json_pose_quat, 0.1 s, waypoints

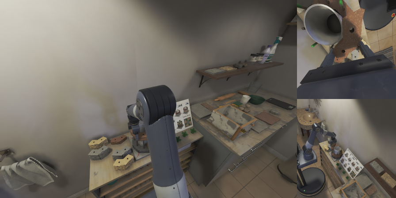R 493 11 223, 1 0 -100, -99 13 -1, 77. Base. Camera 23 117 829, 77 -34 -54, -40 -92 0
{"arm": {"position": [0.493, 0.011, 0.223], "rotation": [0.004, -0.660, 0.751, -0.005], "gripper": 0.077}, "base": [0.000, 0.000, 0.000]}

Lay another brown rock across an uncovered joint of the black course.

{"arm": {"position": [0.493, 0.012, 0.199], "rotation": [0.002, -0.674, 0.739, -0.005], "gripper": 0.060}}
